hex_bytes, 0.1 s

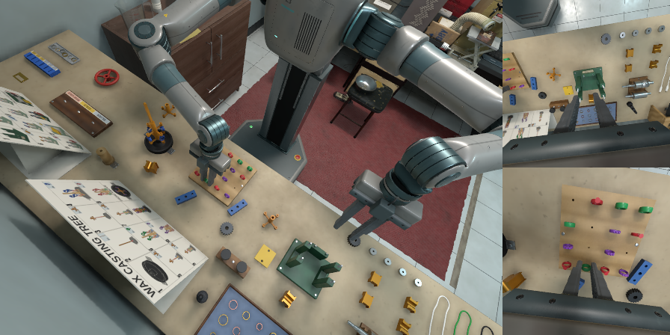R -56 811 366, -8 99 -12, 81 0 -58, 21. L 312 576 146, -15 96 -21, 81 0 -58, 35. Base. Camera 1696, 11 88 46, 99 -12 0

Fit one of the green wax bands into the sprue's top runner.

7E67F3741800800800FFB800800800800800800B97800800800
